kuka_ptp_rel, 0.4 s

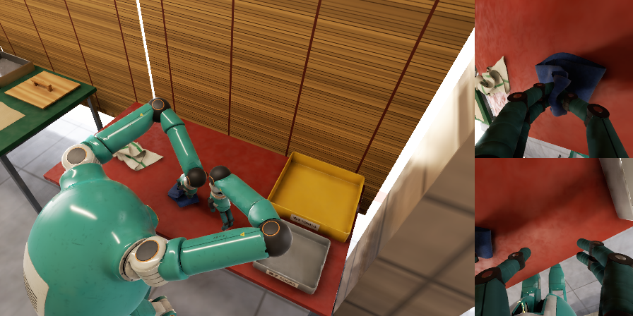R joints 121 68 -89 128 -78 77 0, 380 -133 123, -1 0 -100, -10 -100 0, 72, tips 0 -45 146, 12 44 147, -12 44 147. L joints 124 34 -99 113 -82 98 7, 376 103 73, 6 55 -83, -8 -83 -55, 0, tips 0 11 145, 12 -3 146, -12 -3 147. Torso joints 415. Base. Camera -47 -652 1135, 49 50 -72, 75 -66 4

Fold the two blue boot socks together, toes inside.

R: PTP_REL {A1 -0.03, A2 0.04, A3 -0.01, A4 0.05, A5 -0.02, A6 -0.02, A7 0.00}
R: GRIP(72.2)
L: PTP_REL {A1 -1.42, A2 -3.02, A3 -0.79, A4 -2.32, A5 -0.84, A6 0.13, A7 -0.76}
L: GRIP(34.6)
L: SET_thumb({thumb_x 0.0, thumb_y 37.2, thumb_z 10.8})
L: SET_index({index_x 0.0, index_y -38.7, index_z 8.4})
L: SET_middle({middle_x 0.0, middle_y -39.7, middle_z 8.9})
